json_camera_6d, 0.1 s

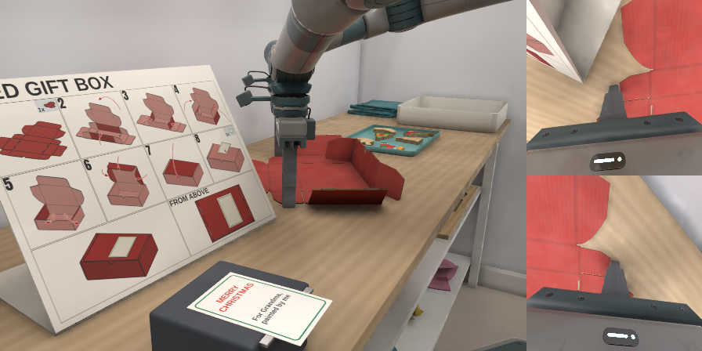R 43 -64 1261, 0 96 29, -1 -29 96, 0. L 49 49 889, 0 96 29, -2 -29 96, 0. Base. Camera 315, 0 -96 -29
{"right": {"position": [0.043, -0.064, 1.261], "rotation": [-1.000, 0.005, -0.011, -0.012, -0.292, 0.956], "gripper": 0.000}, "left": {"position": [0.049, 0.049, 0.889], "rotation": [-1.000, 0.005, -0.021, -0.022, -0.286, 0.958], "gripper": 0.000}, "base": [0.000, 0.000, 0.000]}

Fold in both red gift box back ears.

{"right": {"position": [0.044, -0.061, 1.257], "rotation": [-1.000, 0.007, -0.012, -0.014, -0.290, 0.957], "gripper": 0.000}, "left": {"position": [0.049, 0.049, 0.897], "rotation": [-1.000, 0.006, -0.021, -0.022, -0.292, 0.956], "gripper": 0.000}, "base": [0.000, 0.000, 0.000]}
